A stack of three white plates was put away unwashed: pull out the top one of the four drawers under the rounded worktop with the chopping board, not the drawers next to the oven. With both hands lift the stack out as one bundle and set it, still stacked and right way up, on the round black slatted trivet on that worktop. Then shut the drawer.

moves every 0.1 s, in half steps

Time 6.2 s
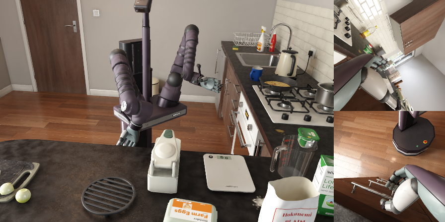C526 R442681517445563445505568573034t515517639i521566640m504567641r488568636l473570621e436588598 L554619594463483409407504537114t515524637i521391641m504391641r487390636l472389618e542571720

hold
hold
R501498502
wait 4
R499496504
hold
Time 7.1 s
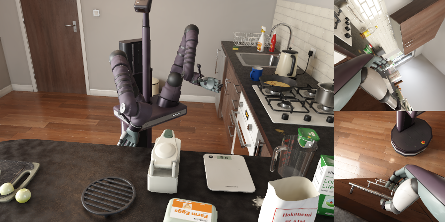C526 R442682516446564446506567574034t515517639i521566640m504567641r488568636l473570621e437590597 L554619594463483409407504537114t515524637i521391641m504391641r487390636l472389618e542571720

hold
hold
R491508496t500501500r500498500l500498500
R479520492498502501500t500506500i500498500m500498500r500497500l500497500
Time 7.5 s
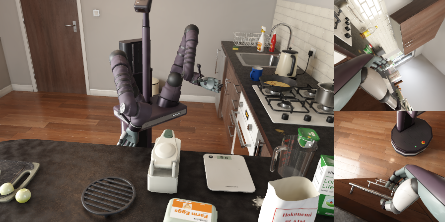C526 R441683516446564446506567574034t515518639i521566640m504567641r488567636l473569621e437590597 L554619594463483409407504537114t515524637i521391641m504391641r487390636l472389618e542571720

R469530486t500503500i500497500m500497500
R468534482t500506499m500498499r500498500l500498500
R469534480t499500500m500498500
R469534478t500504500i500499500m500499500
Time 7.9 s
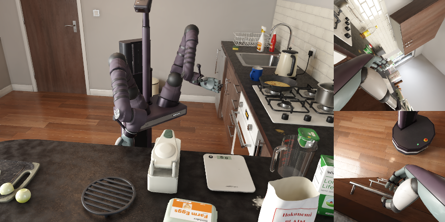C526 R435689513445564446507568573026t515522639i521564640m504564640r488564636l473567621e436592594 L554619594463483409407504537114t515524637i521391641m504391641r487390636l472389618e542571720

R473530479t500498500
R476524482t500498500
R486514487
R493506496
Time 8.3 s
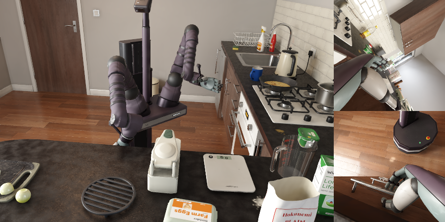C526 R432694509445564446507568573027t515521639i521563640m504564640r488564636l473567621e436596590 L554619594463483409407504537114t515524637i521391641m504391641r487390636l472389618e542571720

hold
Rt500504500i500496500m500495500r500495500l500495500
hold
Ri500496500m500495500r500495500l500495500
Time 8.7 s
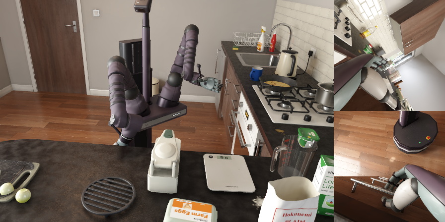C526 R431694509445564446507568573020t515524639i521559640m504559640r488560636l473562621e436596590 L554619594463483409407504537114t515524637i521391641m504391641r487390636l472389618e542571720

Rt500503500i500496500m500495500r500495500l500495500
Rt500503500i500496500m500495500r500495500l500495500
Rt500503500i500496500m500495500r500495500l500495500
Rt500503500i500496500m500495500r500495500l500495500
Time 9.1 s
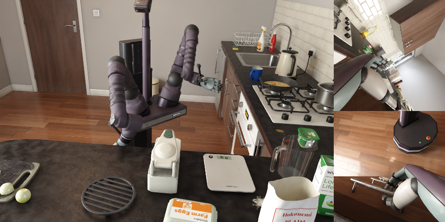C526 R431694509445564446507568573011t515528639i521554640m504553640r488553636l473556621e435596590 L554619594463483409407504537114t515524637i521391641m504391641r487390636l472389618e542571720

Rt500503500i500496500m500495500r500495500l500495500
Rt500504500i500495500m500495500r500495500l500494500
Rt500504500i500501500m500495500r500495500
Rt500504500i500501500r500497500
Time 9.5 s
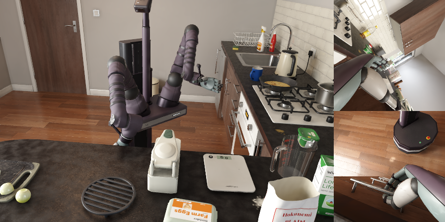C526 R431694509445564446507568573002t515532639i521553641m504546641r487547636l473549621e436596590 L554619594463483409407504537114t515524637i521391641m504391641r487390636l472389618e542572720

Rt500504500
Rt500504500
Rt500504500
Rt500504499i500496499m500499500r500498500l500497500
Rt501510496i499493497m500497498
Rt501511496i499493497r500498500
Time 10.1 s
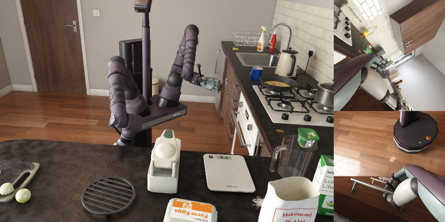C526 R431694509445564446507568573000t515537639i521552640m504544640r487545636l473546621e436596590 L554619594463483409407504537114t515524637i521391641m504391641r487390636l472389618e542571720

Rt501512496i499492497m500496498r500498500l500498500
R502496508t501515495i499491497m500496499
R502496522502502499500t502518494i499490496m500495499
R506496542506502500500t502520492i499488495m501495498
R507496569510502499500t503523490i499488494m501495497
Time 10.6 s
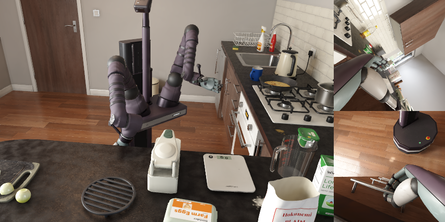C526 R431694510445564447507567574000t515536639i520550640m504541639r487543636l473545621e435595591 L554619594463483409407504537114t515524637i521391641m504391641r487390636l472389618e542572720

R511496595512500499500t504527488i499487493
R513494619515500500500m500496497
R514494627516500499500t503526489i499486493
R514494627518500499500t501520492i499485493
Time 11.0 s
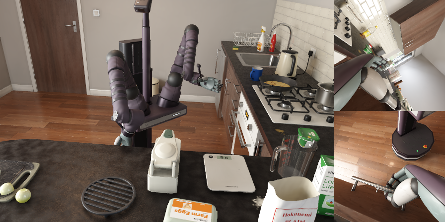C526 R433694528446569452507561579000t516543637i521550640m504541638r487543636l473545621e433589598 L554619594463483409407504537114t515524637i521391641m504391641r487390636l472389618e542572720

R514494627518502499500t501517493i498483492
R512494630518502499500m500496498
R512494630518502499500t501519492i499486493
R514494629518500499500t502520491
